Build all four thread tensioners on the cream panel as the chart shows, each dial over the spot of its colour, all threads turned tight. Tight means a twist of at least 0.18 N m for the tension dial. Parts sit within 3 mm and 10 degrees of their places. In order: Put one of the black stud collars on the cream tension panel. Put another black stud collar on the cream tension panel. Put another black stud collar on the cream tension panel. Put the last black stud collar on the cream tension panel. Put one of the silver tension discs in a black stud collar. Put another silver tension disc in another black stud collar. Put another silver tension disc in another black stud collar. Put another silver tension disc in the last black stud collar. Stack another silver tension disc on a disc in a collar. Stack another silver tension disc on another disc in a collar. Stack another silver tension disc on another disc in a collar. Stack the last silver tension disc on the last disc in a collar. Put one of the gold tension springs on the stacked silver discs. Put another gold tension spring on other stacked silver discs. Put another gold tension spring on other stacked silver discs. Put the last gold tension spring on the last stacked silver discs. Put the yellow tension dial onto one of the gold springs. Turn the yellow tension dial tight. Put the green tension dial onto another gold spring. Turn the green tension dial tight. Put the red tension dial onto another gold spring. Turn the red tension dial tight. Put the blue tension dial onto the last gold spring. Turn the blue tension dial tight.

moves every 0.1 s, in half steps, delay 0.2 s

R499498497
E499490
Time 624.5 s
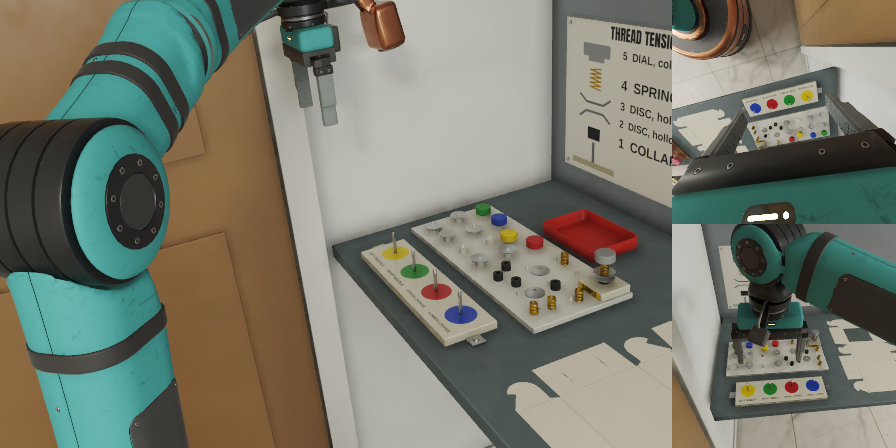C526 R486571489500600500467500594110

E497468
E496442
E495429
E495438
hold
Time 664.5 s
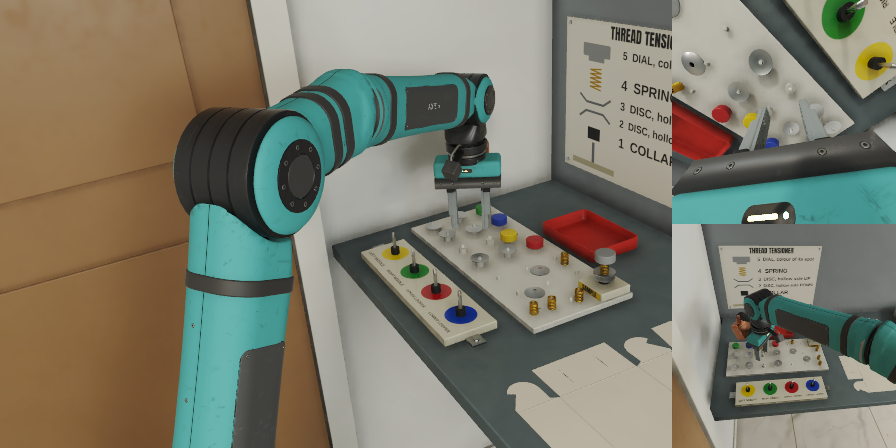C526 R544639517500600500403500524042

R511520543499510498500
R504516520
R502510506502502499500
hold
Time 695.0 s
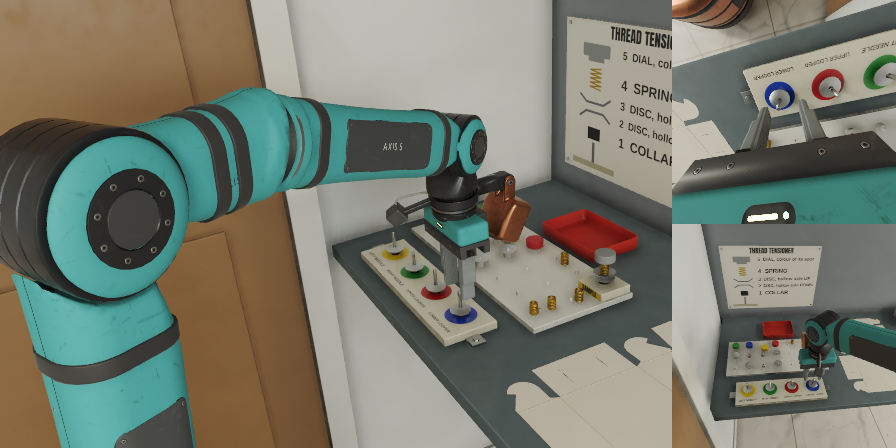C526 R531638465500600500465500594039

R519502633
R518504635
R518504635
R520504635
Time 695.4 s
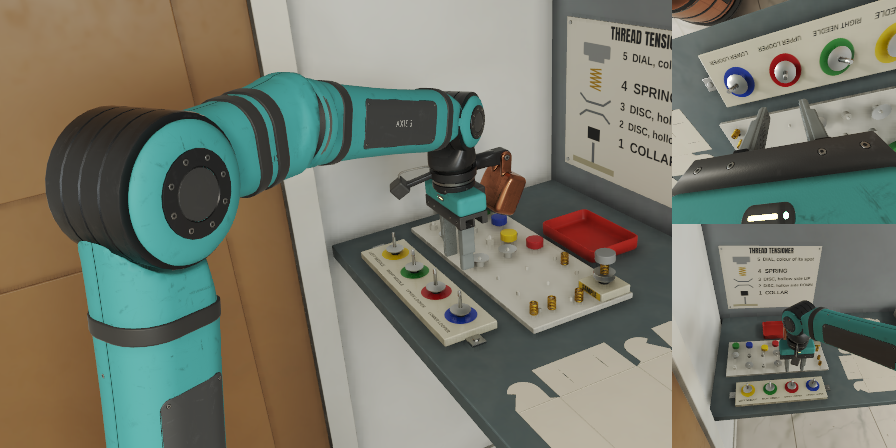C526 R534636483500600499465501594042

R520504635
R520504635
R520504635
R520504635
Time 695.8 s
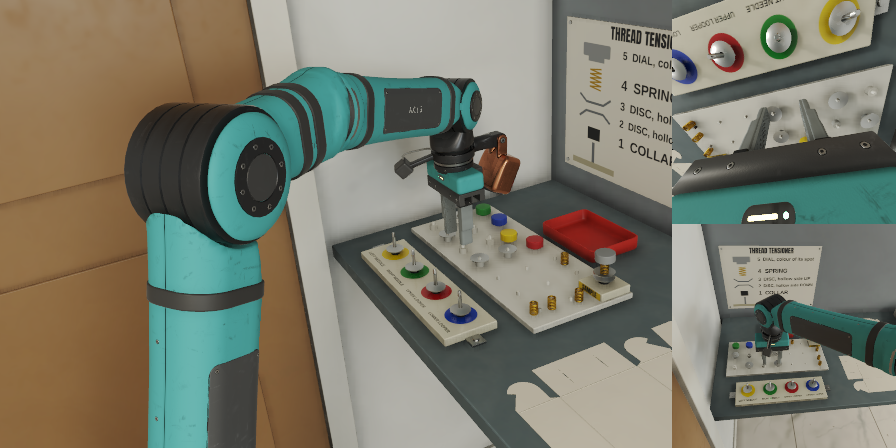C526 R537637505500600499465501594042

R519504633
R519504627
R516508606
R510514576
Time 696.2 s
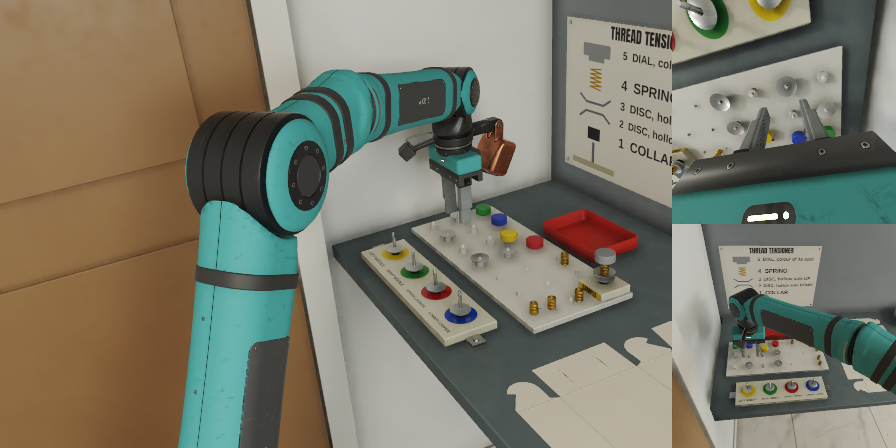C526 R540638527500600499465501594042

R505518544
R501516520
R500510506
hold
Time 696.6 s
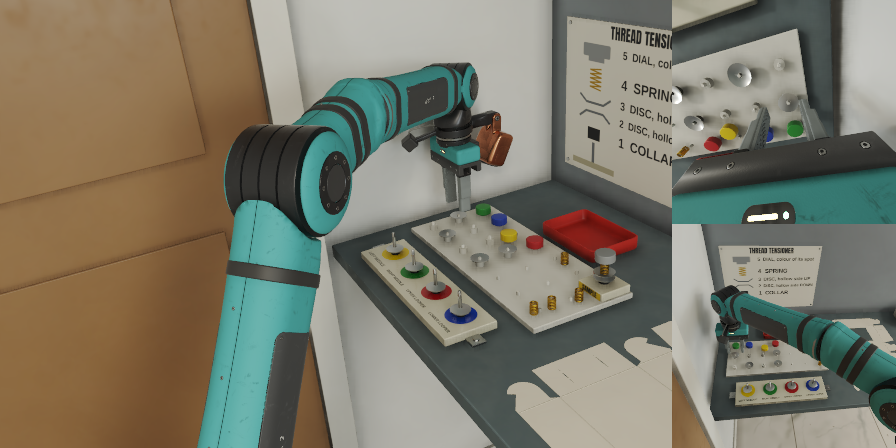C526 R543641542500600499465501594042

hold
hold
hold
R499510497
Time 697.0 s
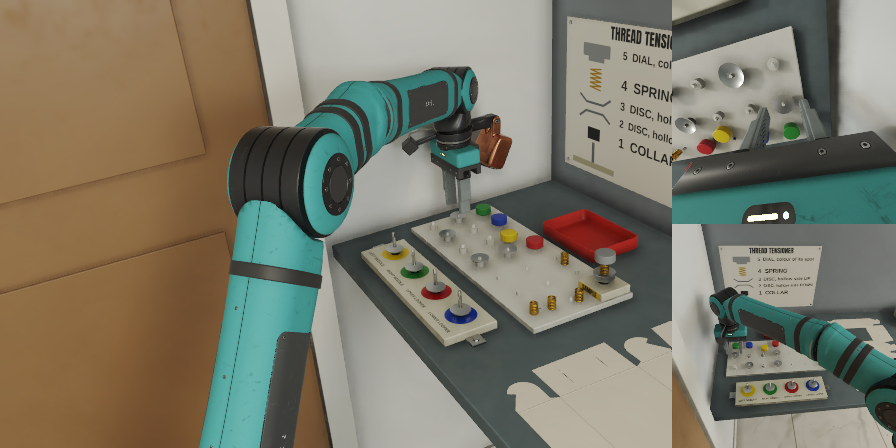C526 R543643543500600500465500594042

R499522497
R499526497
R501520498
R499510497
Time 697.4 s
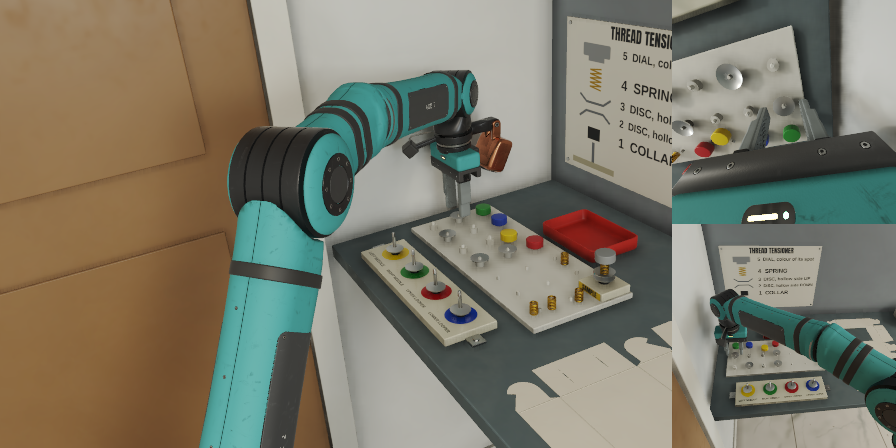C526 R543645543500600500465500594042

hold
R499500497
R499498497500500500484
hold
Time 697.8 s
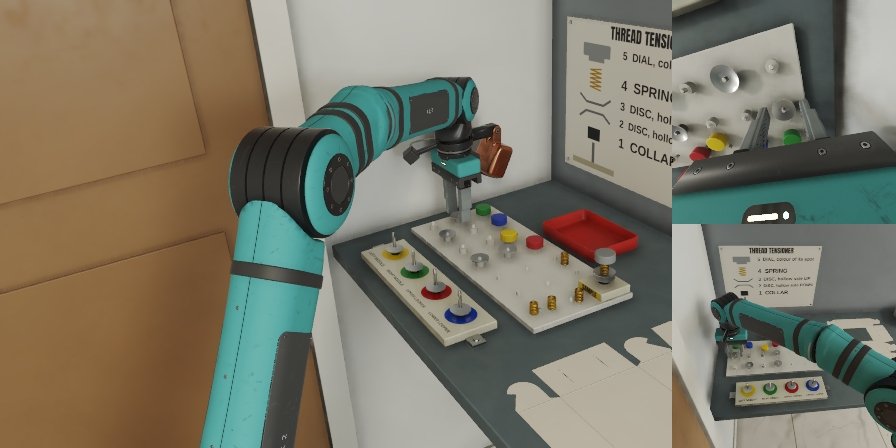C526 R543647543500600500465500594042

hold
hold
hold
R499496497500500500494
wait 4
R499494497
hold
hold
R499474497
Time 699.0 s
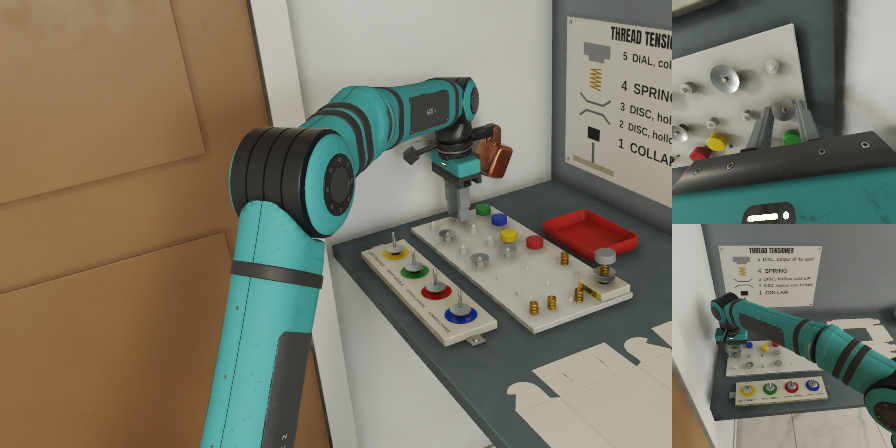C526 R543647543500600500465500594031

R494454493
R474436478
R451432460
R425444438
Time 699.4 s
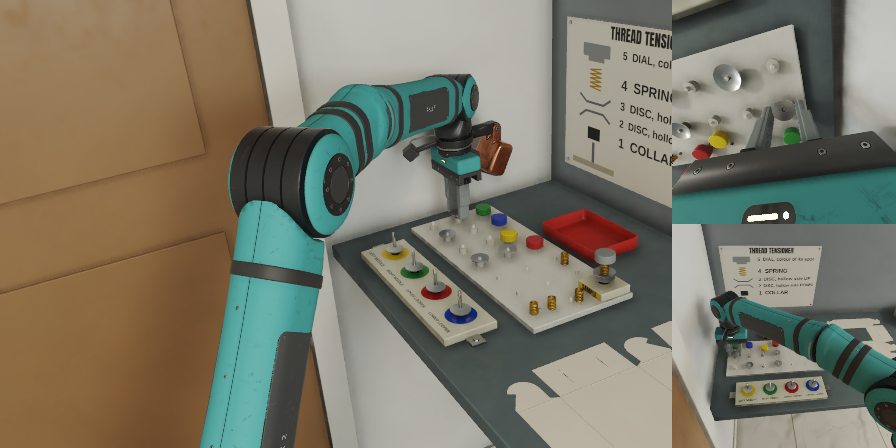C526 R543645543500600500465500594031

R406460425
R396476417
R391482413
R395484414
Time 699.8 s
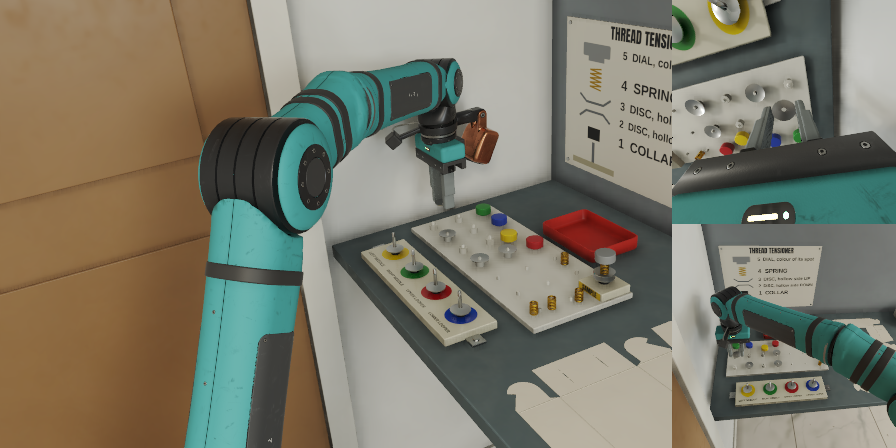C526 R533636535500600500465500594031

R402486419
R421498437
R445512454
R469524476
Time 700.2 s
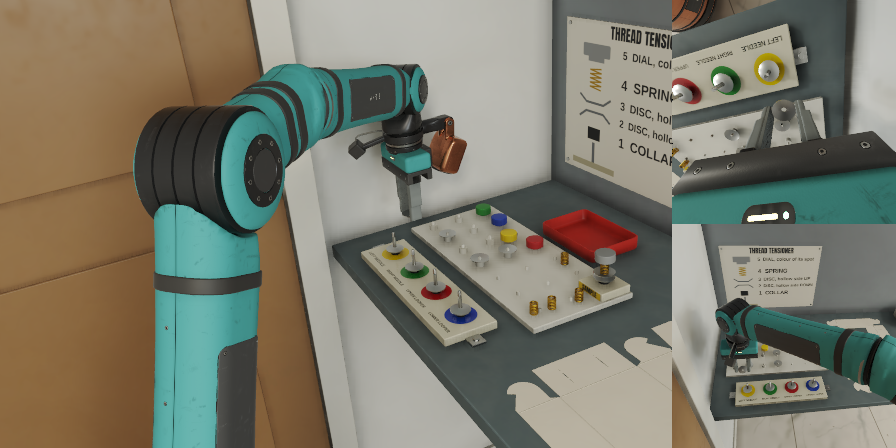C526 R515634521501600500465500594031

R486528486
R494522493
R497514497
R499506497
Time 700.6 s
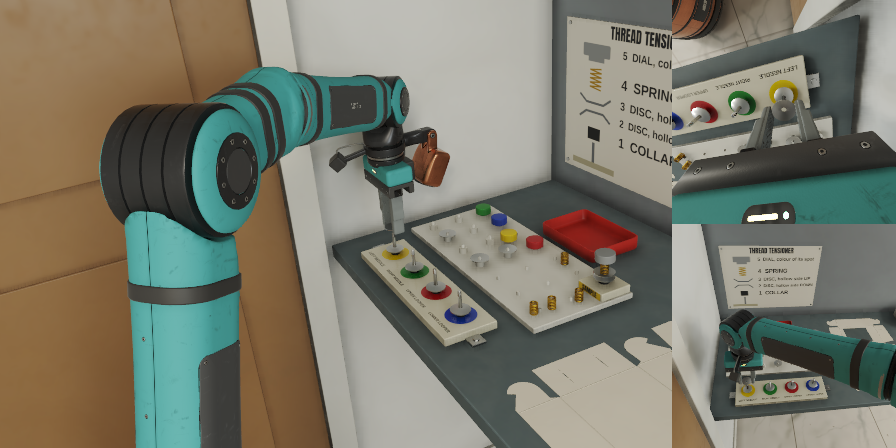C526 R510637516500600500465501594031

hold
hold
hold
R497502497
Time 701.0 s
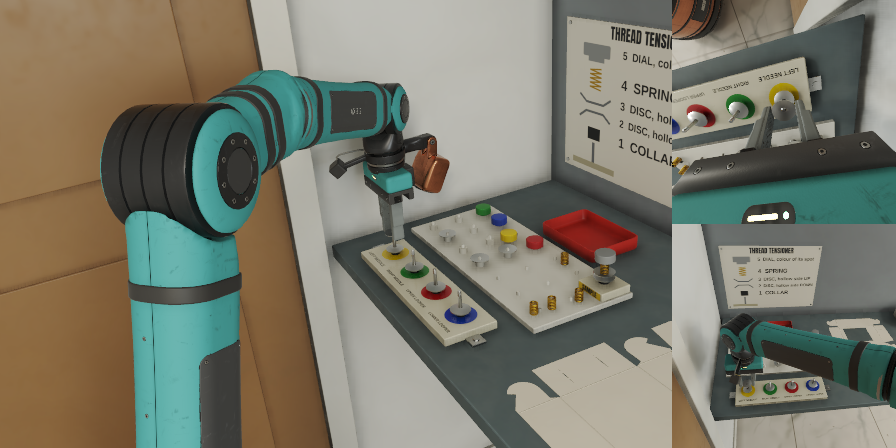C526 R510639516500600500465500594031

R495508496
R499508497
R502504501
hold
R499500502
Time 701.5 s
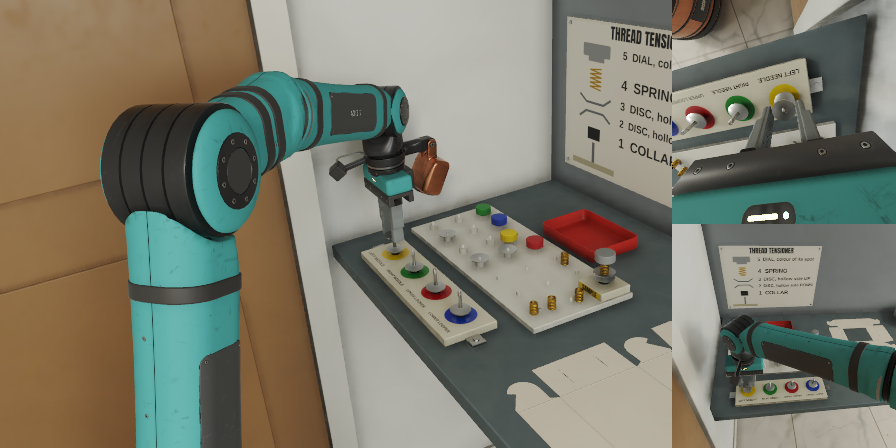C526 R509640516500600500465500594031

R499498497
R500500496
R500510496
R499518497
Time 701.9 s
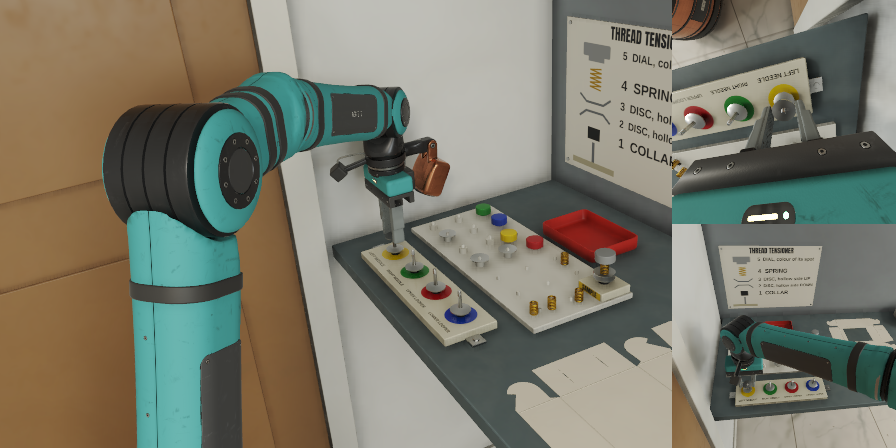C526 R509641516500600499465501594031

R499522497
R498520499
R499512497
hold
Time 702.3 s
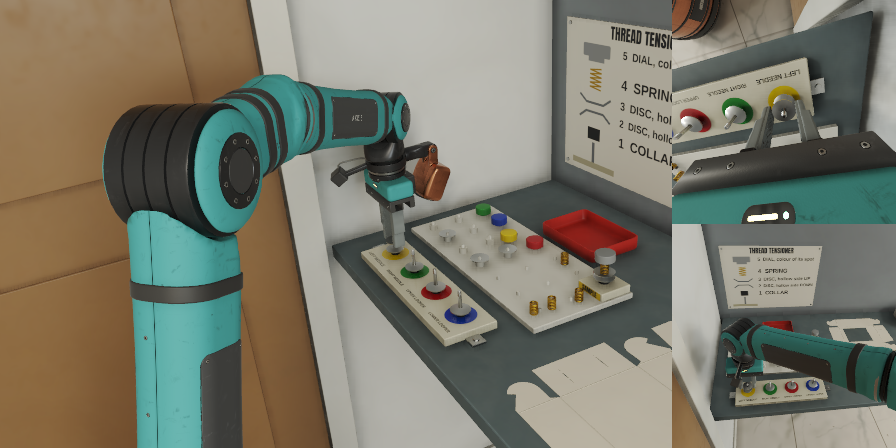C526 R509643516500600500465500594031

hold
hold
hold
R499498497502500501510
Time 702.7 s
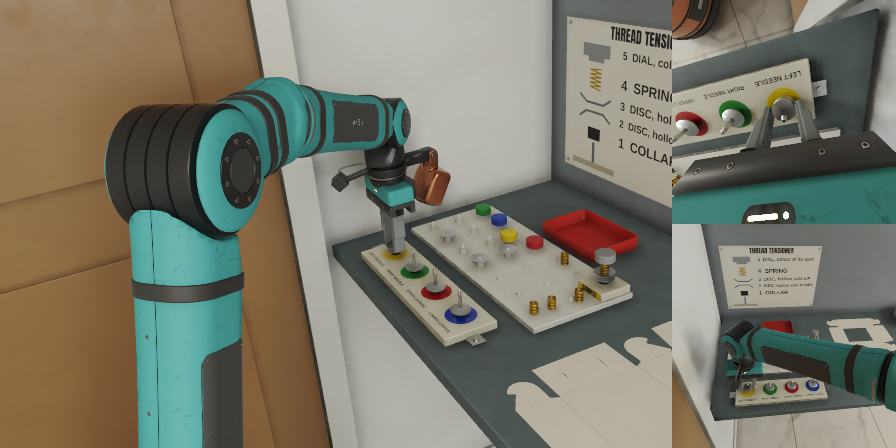C526 R509645516500600500465500594031

R499498497502500501508
hold
hold
R498484499
R498464499
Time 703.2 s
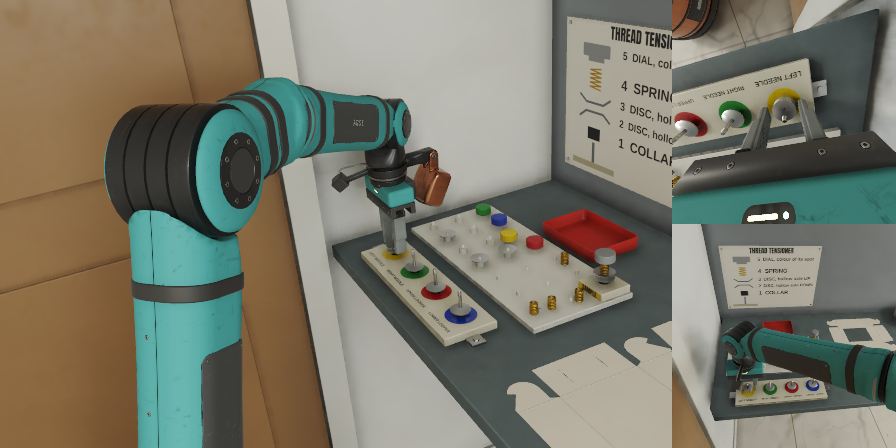C526 R509645516500600500465500594039

R510448502
R528442506
R556454516500500500503
R586478527
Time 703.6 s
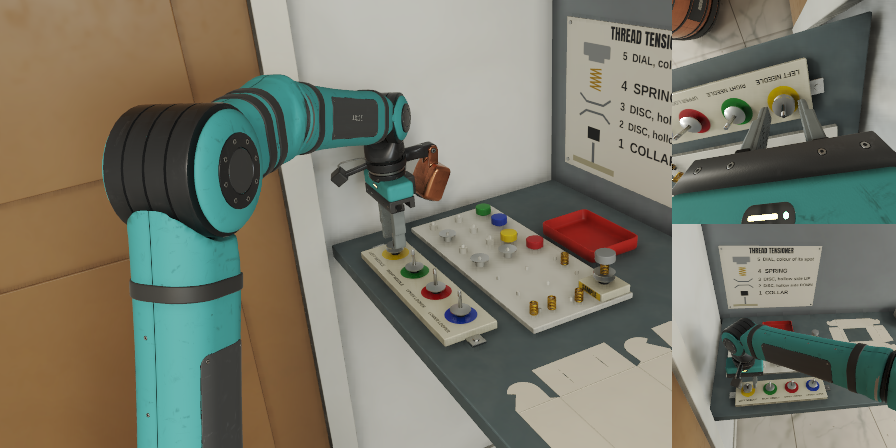C526 R510642516500600500465500594039

R605500534
R613512535
R596516529
R568520519
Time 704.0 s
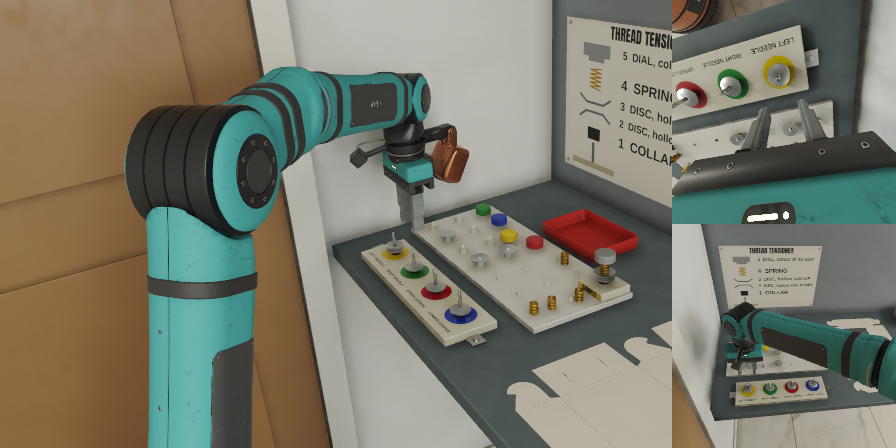C526 R521637520500600500465500594039

R539522510
R518518504
R506512500
hold
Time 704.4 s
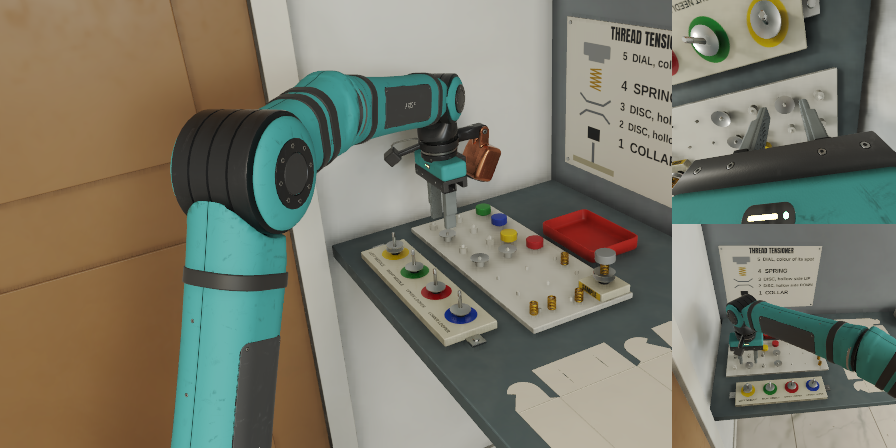C526 R534640524499600500465500594042

hold
hold
hold
R498510499
R499522497
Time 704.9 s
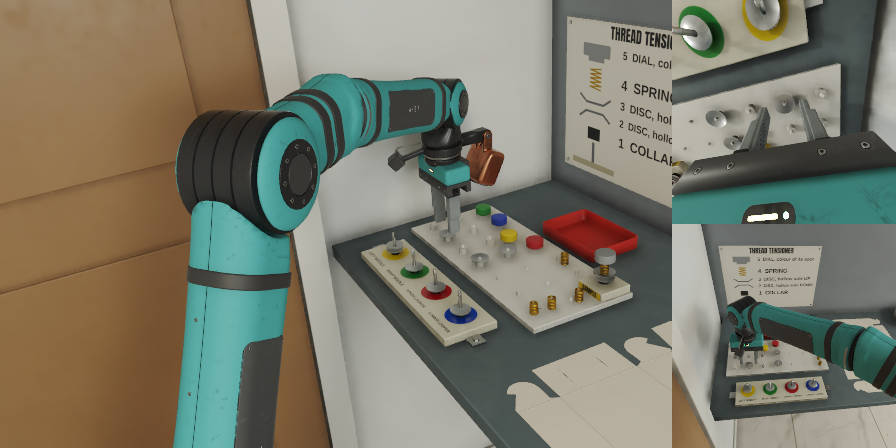C526 R535642525500600500465500594042

R499528497
R499522497
hold
hold
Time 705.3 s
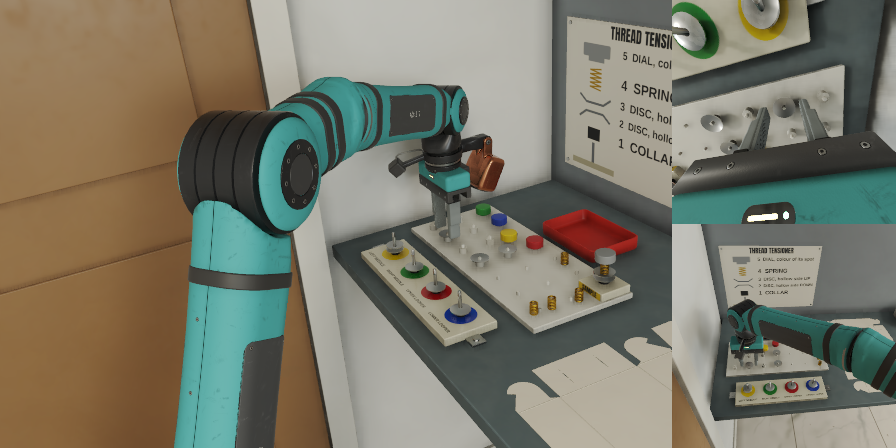C526 R535646525500600500465500594042

hold
R499498497500500500484
hold
hold
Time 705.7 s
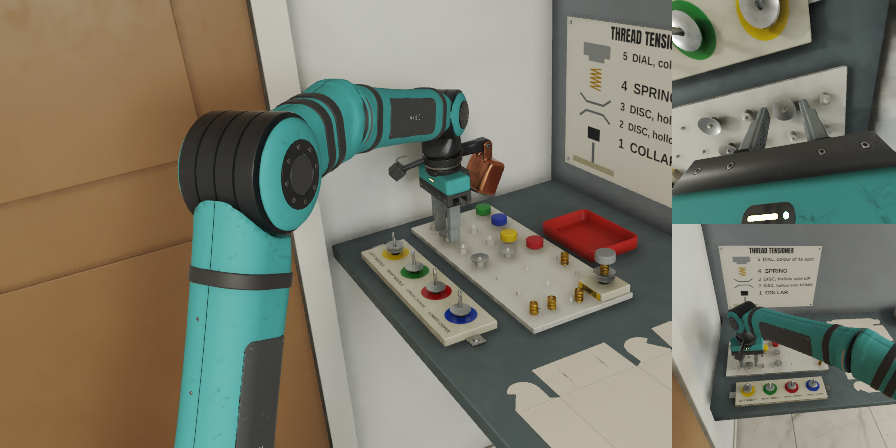C526 R535647525500600500465500594032

hold
R501498498500500500494
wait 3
R499476497
R494454493
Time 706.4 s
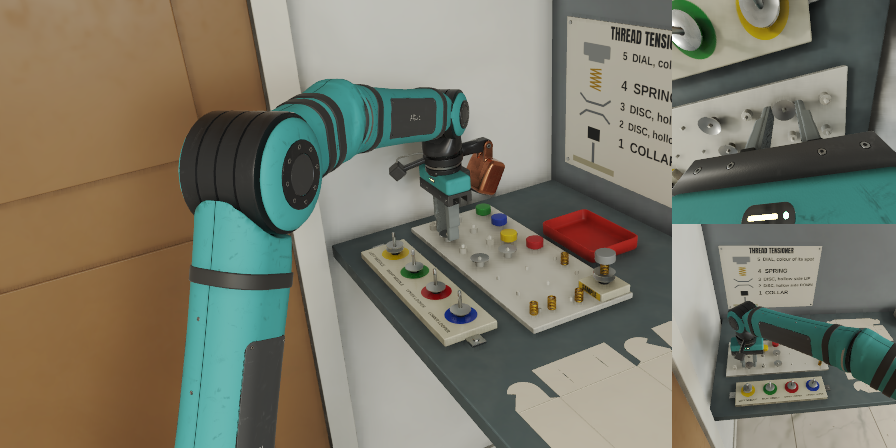C526 R535647525500600500465500594031

R481434472
R463428446
R443440417
R431456400
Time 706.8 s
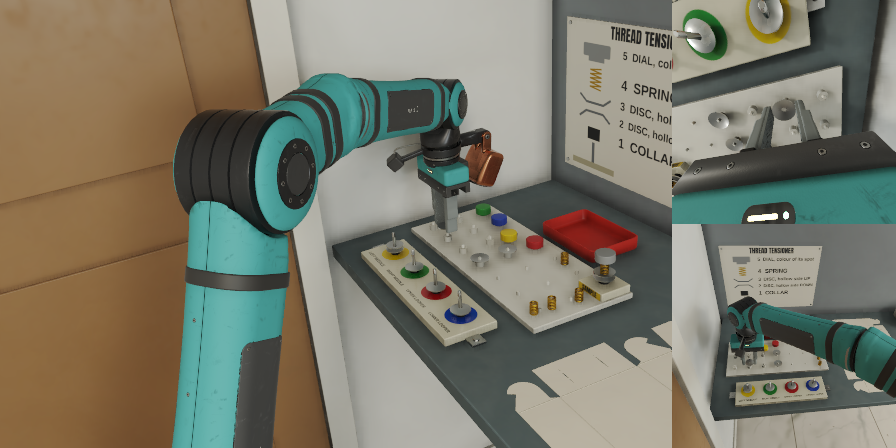C526 R533641523500600500465500594031

R425470391
R428480394
R442494415
R458510440
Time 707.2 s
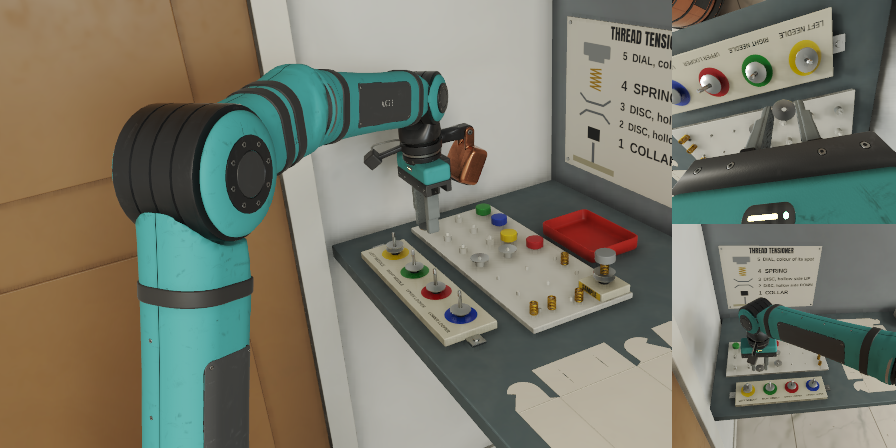C526 R522634506500600500465500594031

R476522466
R487528483
R495522492
R497516497
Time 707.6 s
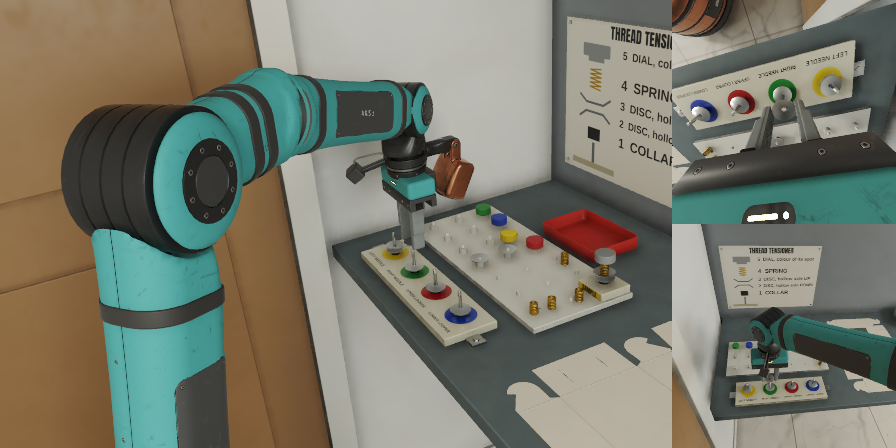C526 R516636498500600500465500594031

hold
hold
hold
hold
